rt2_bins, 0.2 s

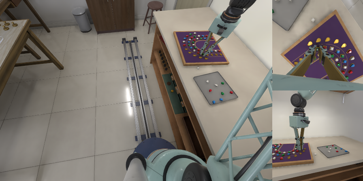R 847 111 50, 1 0 -100, 23 97 1, 11. Base. Camera 35 242 625, 41 23 -88, 50 -87 0

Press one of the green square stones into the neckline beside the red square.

0 128 128 122 128 128 128 254 128 128 128
